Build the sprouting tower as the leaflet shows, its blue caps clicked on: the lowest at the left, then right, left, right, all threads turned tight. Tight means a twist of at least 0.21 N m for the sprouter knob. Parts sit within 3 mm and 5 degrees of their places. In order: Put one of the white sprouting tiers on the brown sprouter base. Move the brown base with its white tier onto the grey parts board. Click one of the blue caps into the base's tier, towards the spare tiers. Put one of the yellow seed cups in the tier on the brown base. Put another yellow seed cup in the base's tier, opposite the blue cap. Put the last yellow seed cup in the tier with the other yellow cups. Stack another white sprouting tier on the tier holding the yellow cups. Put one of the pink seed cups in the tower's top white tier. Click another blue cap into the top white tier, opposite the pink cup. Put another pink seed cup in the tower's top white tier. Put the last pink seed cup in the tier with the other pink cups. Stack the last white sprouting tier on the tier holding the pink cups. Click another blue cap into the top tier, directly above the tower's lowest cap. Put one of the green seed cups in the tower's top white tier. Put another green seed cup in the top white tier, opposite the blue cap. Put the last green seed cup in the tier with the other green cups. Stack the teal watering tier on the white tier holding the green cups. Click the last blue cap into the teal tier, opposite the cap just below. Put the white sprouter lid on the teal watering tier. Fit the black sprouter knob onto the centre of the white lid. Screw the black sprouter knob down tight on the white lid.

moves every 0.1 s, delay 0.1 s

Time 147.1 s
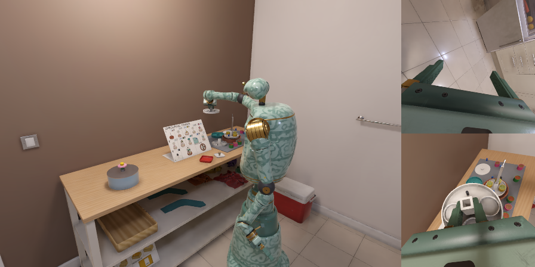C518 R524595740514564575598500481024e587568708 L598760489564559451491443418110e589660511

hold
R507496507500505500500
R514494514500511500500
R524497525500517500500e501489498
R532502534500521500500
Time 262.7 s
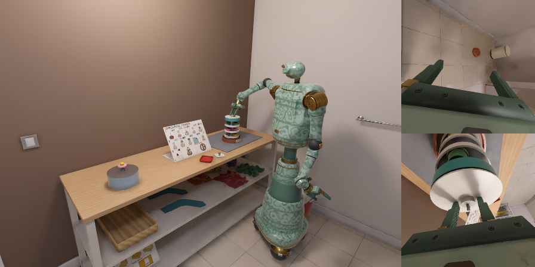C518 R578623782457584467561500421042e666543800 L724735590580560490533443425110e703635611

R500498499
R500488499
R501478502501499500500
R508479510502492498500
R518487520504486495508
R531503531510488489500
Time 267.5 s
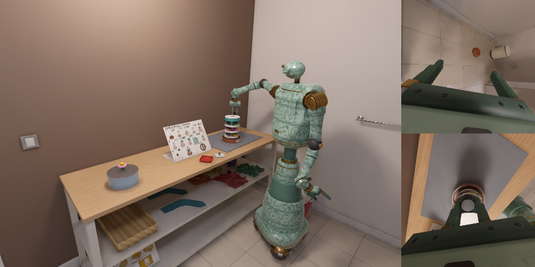C518 R587618804499600500600501491031e657545800 L724735590580560490533443425110e703635611

R483483453500497500500
R485494456500503500500
R489501467499507500500
R492504479499507500500
R496503489
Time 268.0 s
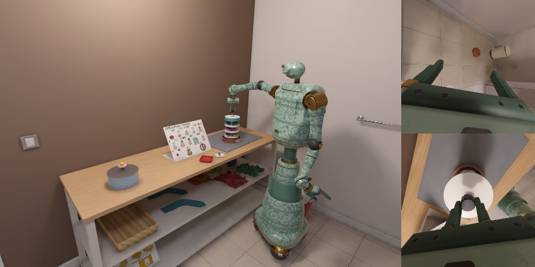C518 R580612785500600500600500491031e650550800 L724735590580560490533443425110e703635611

R499501496500502501500
hold
R501500500500500500500
hold
hold
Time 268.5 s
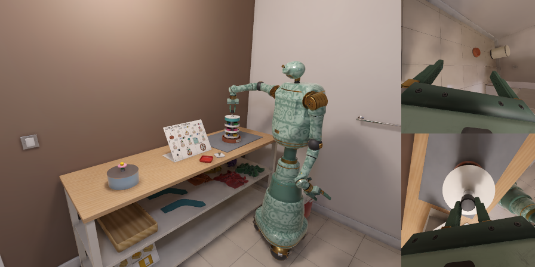C518 R579613782500600500599500487031e649551799 L724735590580560490533443425110e703635611

hold
R501501500
R502503500
R502505500
R501505500
R501505500
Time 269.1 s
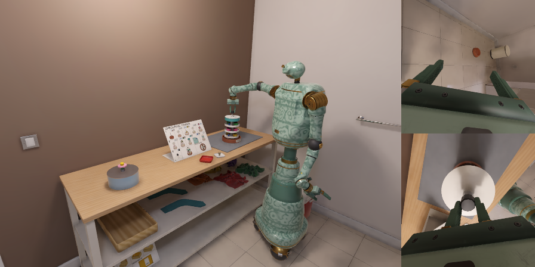C518 R579614782500600500599500487031e649551799 L724735590580560490533443425110e703635611

R500505499
R500505499
R500505500
R500505500
R500505500
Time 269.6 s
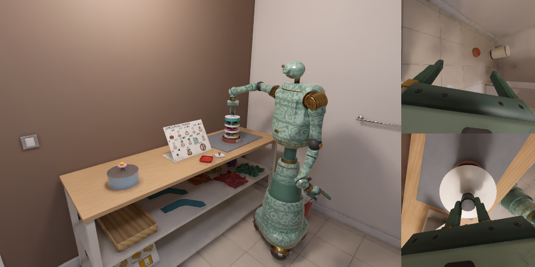C518 R579617782500600500599500488031e649552799 L724735590580560490533443425110e703635611

R501504500
hold
hold
R500500500
hold
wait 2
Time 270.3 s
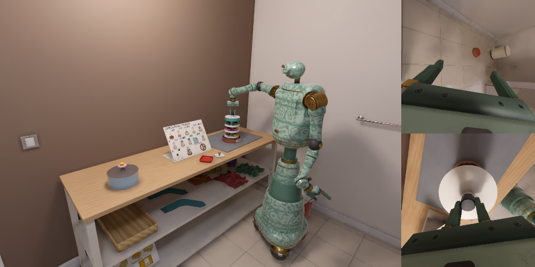C518 R579618782500600500599500487031e649552799 L724735590580560490533443425110e703635611

R500501500500524500505
R500502500500548500500
R501502500500558500500
R501502500500559500500
R501502500500559500500
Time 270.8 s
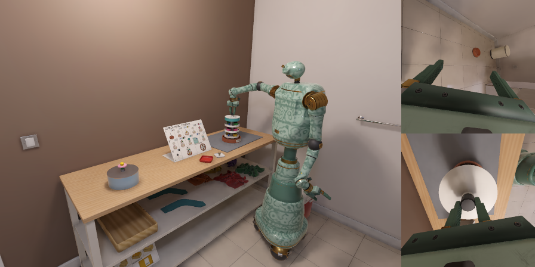C518 R579618782500600500571500430031e648551799 L724735590580559490533443425110e703635611

R502502499501559500500
R502502499501559500500
R502501499500559500500
R502501498500559500500
R502501498500559500500
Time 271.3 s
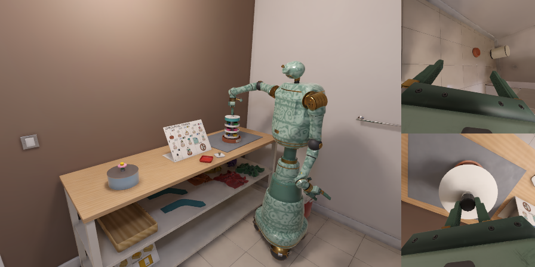C518 R579618783500600500461500408031e648550799 L724735590580559490533443425110e703635611

R502501497500559501500e500500500
R502501497500559500500
R502501497500559500500
R502501496500559500500
R501501496500559500500 L500500499
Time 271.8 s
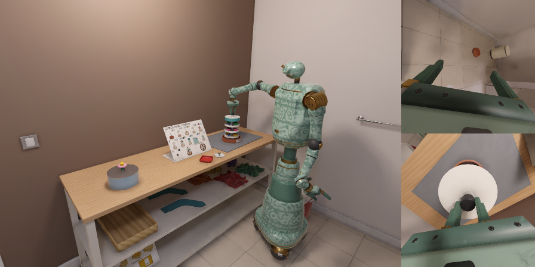C518 R579618783500600501400500491031e648549799 L724735590580560490533443425110e703635611

R501501496500555500500
R501501496499535500500
R500501496499514500500
hold
hold
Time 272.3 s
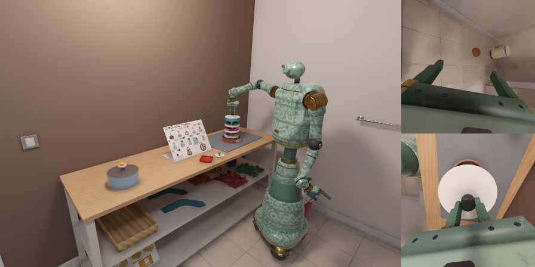C518 R580618783500600501409500542031e648547799 L724735590580560490533443425110e703635611

R500499499500500500500
hold
hold
hold
R500499500
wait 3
R500500499500496500510
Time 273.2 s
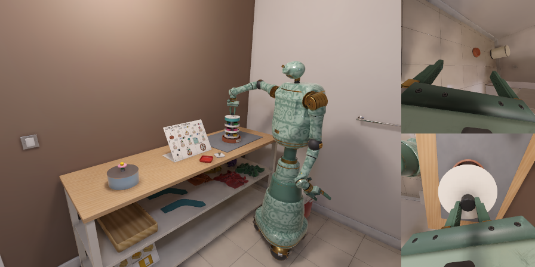C518 R580618783500600501409500542031e648547799 L724735590580560490533443425110e703635611

R500500498499475500500
R500501497499452500500
R500500498499441500500
R500500499500439499500
R500500499500439499500
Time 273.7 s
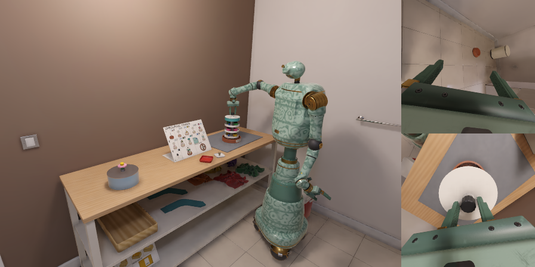C518 R580619782500600500406500465041e648549799 L724735590580560490533443425110e703635611

R500500499500439500500
R500499500499439500500
R500499500499439499500
R500499500500439499500
R500499500500439500500
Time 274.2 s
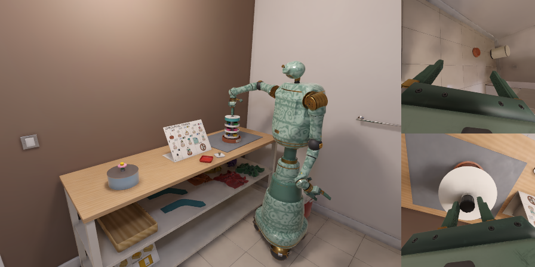C518 R579619782500600500481500402041e648550799 L724735590580560490533443425110e703635611

R501499500500439500500
R501499500500439500500
R500499500500439500500
R500500500500439499500
R500500500500439499500
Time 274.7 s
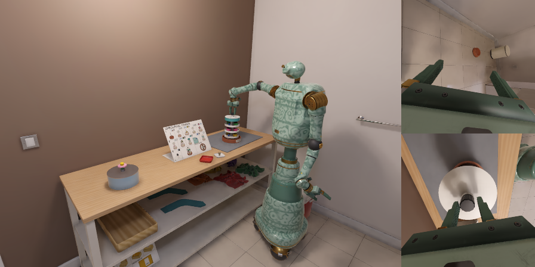C518 R580618782500600500586500449041e649550799 L724735590580560490533443425110e703635611

R500499500499439499500e501506501
R500499499499439500500
R500499499500439500500
R501500500500439500500
R500499500500439500500
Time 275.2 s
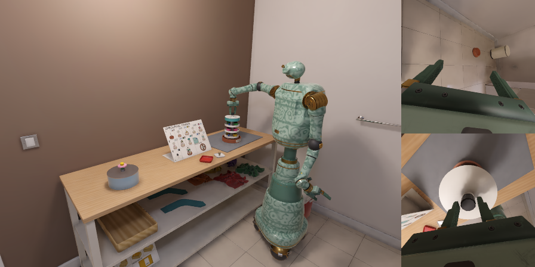C518 R580618782500600500583500556041e649552799 L724735590580560490533443425110e703635611

R500499500500439500500
R500500500500439499500
R500500500499439499500
R500499500499447500486
R500499500500489500500
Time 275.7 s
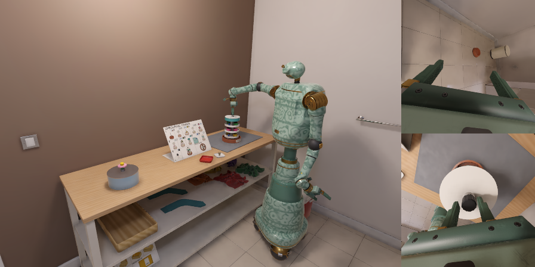C518 R579618782500600500490500599041e649553799 L724735590580560490533443425110e703635611

R501499500501534500500
R501499498500557500500
R501499498500562501500
R501499498501563501494
R501499498501563500500
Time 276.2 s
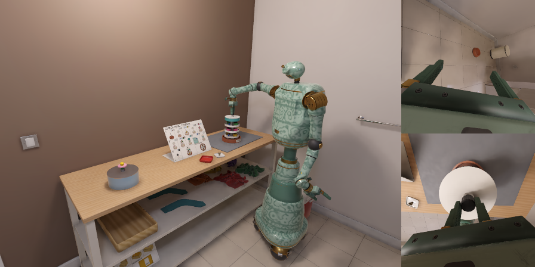C518 R579618782500600500570500572031e649551799 L724735590580560490533443425110e703635611

R501499498500562500500e499501500
R501500498500562500500
R500500498500562500500
R500500498500563500500
R500500498500563501500
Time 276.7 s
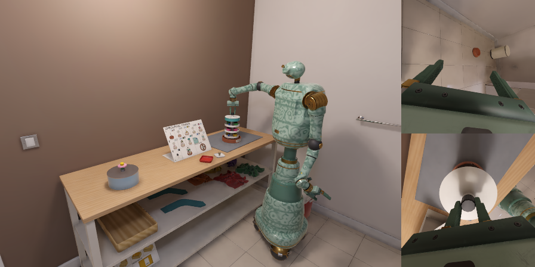C518 R580618782500600500598500479031e649551799 L724735590580560490533443425110e703635611

R500500498500562501500
R500500498500562500500
R500500498500562500500e499501500
R500500498501563501500
R500500498501562501500
